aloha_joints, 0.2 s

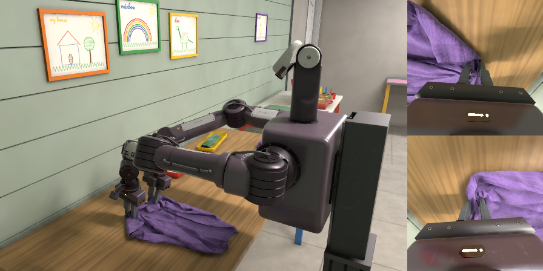R joints 95 7 -119 55 -56 16 53, 651 -52 810, 18 12 -98, -98 -1 -18, 20. L joints 94 9 -117 54 -58 15 50, 658 73 810, 17 -12 -98, 98 0 17, 22. Torso joints 661. Base. Camera -163 885 1486, 49 -81 -31, -85 -52 0
[1.636, 0.162, -2.043, 0.938, -1.006, 0.265, 0.871, 0.20, 1.656, 0.126, -2.079, 0.968, -0.978, 0.274, 0.932, 0.18, 0.661, 0.000, 0.000, 0.000]

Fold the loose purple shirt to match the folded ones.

[1.643, 0.164, -2.041, 0.940, -1.013, 0.269, 0.870, 0.20, 1.662, 0.128, -2.077, 0.970, -0.983, 0.277, 0.931, 0.18, 0.661, 0.000, 0.000, 0.000]
